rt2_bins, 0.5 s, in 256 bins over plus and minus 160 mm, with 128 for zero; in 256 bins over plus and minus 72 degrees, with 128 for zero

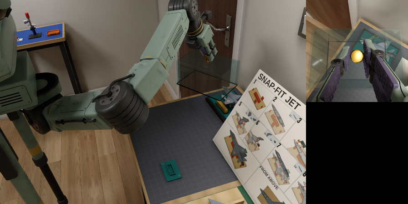R 812 5 262, 52 26 -82, 44 -90 0, 23. Base. Camera 338 -758 715, 24 76 -60, 93 -37 -9

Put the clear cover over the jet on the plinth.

0 185 92 140 128 128 82 227 128 128 128
